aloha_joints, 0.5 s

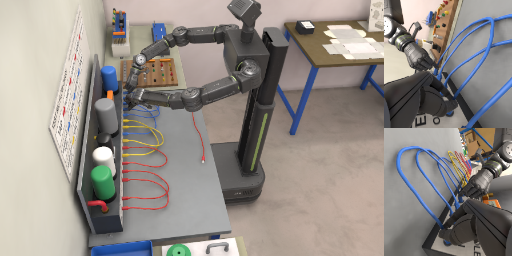R joints 77 28 -96 56 121 -36 -94, 680 -125 65, 52 0 -85, -1 100 -1, 0, tips 15 32 105, 14 47 106, 5 38 53, -9 36 47, -19 36 43. L joints 77 17 -95 52 113 -33 -85, 681 29 68, 53 -1 -85, 4 100 1, 0, tips 17 -33 104, 15 -49 106, 5 -37 56, -8 -35 50, -18 -34 45. Torso joints 711. Base. Camera 567 1463 1279, -13 -71 -69, -99 14 4
[1.341, 0.293, -1.663, 0.909, 1.977, -0.584, -1.476, 0.00, 0.017, -0.033, 0.104, 0.015, -0.049, 0.106, 0.005, -0.037, 0.056, -0.008, -0.035, 0.050, -0.018, -0.034, 0.045, 1.342, 0.492, -1.669, 0.978, 2.113, -0.626, -1.640, 0.00, 0.015, 0.032, 0.105, 0.014, 0.047, 0.106, 0.005, 0.038, 0.053, -0.009, 0.036, 0.047, -0.019, 0.036, 0.043, 0.711, 0.000, 0.000, 0.000]

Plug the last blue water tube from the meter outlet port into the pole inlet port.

[1.354, 0.310, -1.696, 0.951, 1.964, -0.553, -1.435, 0.00, 0.016, -0.052, 0.096, 0.017, -0.027, 0.096, 0.005, -0.038, 0.054, -0.008, -0.036, 0.047, -0.018, -0.035, 0.043, 1.352, 0.506, -1.686, 1.009, 2.089, -0.605, -1.603, 0.00, 0.015, 0.055, 0.095, 0.019, 0.020, 0.094, 0.005, 0.037, 0.053, -0.009, 0.036, 0.047, -0.018, 0.035, 0.043, 0.711, 0.000, 0.000, 0.000]
